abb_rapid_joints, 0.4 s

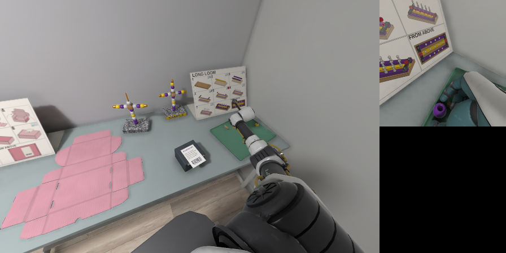R joints 20 50 55 21 -45 80, 464 -738 21, 46 4 -89, 10 -100 0, 22, tips 15 21 125, 15 73 126, 6 44 74, -10 40 66, -21 39 59. Torso joints 305. Base. Head -35 41. Camera 91 -55 628, 57 -43 -70, -58 -81 4
MoveAbsJ [20.0,50.4,55.0,21.2,-44.6,80.1], vmax, fine, tool0;
g_MoveTo 22.2;
Set_thumb [15.1,21.2,124.8];
Set_index [15.2,73.1,125.8];
Set_middle [6.3,43.7,73.8];
Set_ring [-10.1,40.3,65.9];
Set_little [-21.4,39.5,59.1];
Set_torso [305.3];
Set_base [0.0,0.0,0.0];
Set_head [-35.5,41.3];

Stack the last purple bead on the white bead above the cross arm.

MoveAbsJ [20.1,50.3,55.0,21.1,-44.6,80.1], vmax, fine, tool0;
g_MoveTo 11.5;
Set_thumb [15.3,28.4,124.4];
Set_index [15.3,64.2,125.4];
Set_middle [6.2,43.8,73.7];
Set_ring [-10.2,40.3,65.4];
Set_little [-21.1,39.5,59.1];
Set_base [0.0,-0.1,0.0];
Set_head [-35.6,41.4];
